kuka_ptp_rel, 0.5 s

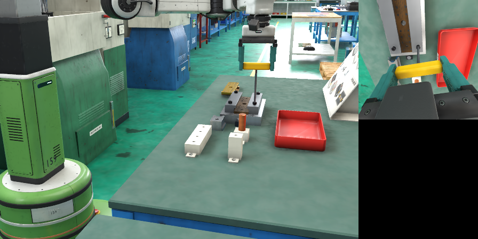R joints -46 87 82 99 -88 -98 -150, 791 -31 180, 0 0 -100, 99 14 0, 83. Torso joints 391. Base. Camera 911 -1238 398, -28 91 -31, 96 29 -1

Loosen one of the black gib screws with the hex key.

PTP_REL {A1 0.39, A2 -0.52, A3 -1.90, A4 -0.40, A5 0.02, A6 -2.44, A7 16.97}
GRIP(73.5)
SET_torso({t1 1.8})
